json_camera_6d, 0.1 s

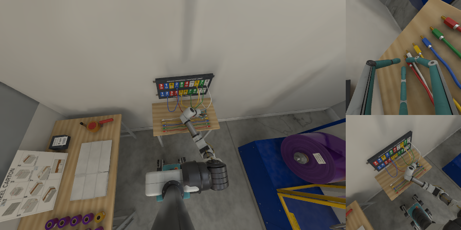R 333 -20 1251, 66 1 75, -61 60 52, 20, tips 0 -17 200, 15 6 199, -14 9 200. Base. Camera 1136, 0 -45 -89
{"arm": {"position": [0.333, -0.020, 1.251], "rotation": [0.451, 0.797, -0.402, -0.606, 0.604, 0.518], "gripper": 0.020, "thumb": [0.000, -0.017, 0.200], "index": [0.015, 0.006, 0.199], "middle": [-0.014, 0.009, 0.200]}, "base": [0.000, 0.000, 0.000]}

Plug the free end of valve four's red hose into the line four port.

{"arm": {"position": [0.323, -0.030, 1.259], "rotation": [0.452, 0.797, -0.400, -0.607, 0.604, 0.517], "gripper": 0.021, "thumb": [0.000, -0.017, 0.200], "index": [0.015, 0.009, 0.200], "middle": [-0.015, 0.008, 0.200]}, "base": [0.000, 0.000, 0.000]}
